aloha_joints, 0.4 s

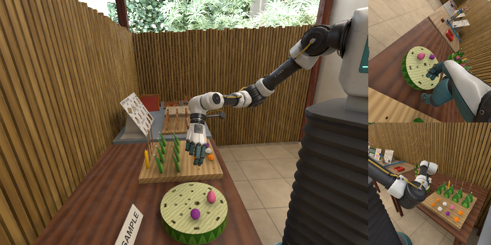R joints 0 47 104 71 -68 -56, 428 -370 115, 17 -9 -98, 51 86 1, 44, tips 15 17 124, 24 76 126, 6 77 125, -10 40 66, -22 39 60. Torso joints 448. Base. Camera 788 150 493, -48 -81 -33, -85 52 -4
[-0.004, 0.817, 1.811, 1.234, -1.178, -0.976, 0.46, 0.015, 0.017, 0.124, 0.024, 0.076, 0.126, 0.006, 0.077, 0.125, -0.010, 0.040, 0.066, -0.022, 0.039, 0.060, 0.448, 0.000, 0.000, 0.000]

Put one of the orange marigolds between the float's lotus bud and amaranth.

[-0.059, 1.070, 1.544, 1.714, -1.277, -1.600, 0.46, 0.015, 0.018, 0.124, 0.024, 0.076, 0.126, 0.006, 0.077, 0.125, -0.010, 0.040, 0.066, -0.021, 0.039, 0.060, 0.447, 0.000, 0.000, 0.000]
